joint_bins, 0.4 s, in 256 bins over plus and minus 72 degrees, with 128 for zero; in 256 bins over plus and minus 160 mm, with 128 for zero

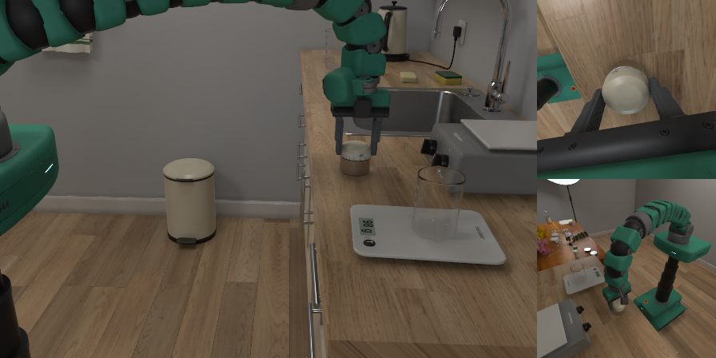R joints -6 24 -9 6 5 28 111, 717 232 51, 0 -1 -100, 100 3 0, 61. Torso joints 401. Camera 572 -812 417, -3 92 -39, 100 4 1

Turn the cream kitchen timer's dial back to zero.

139 129 121 126 130 129 70 118 128
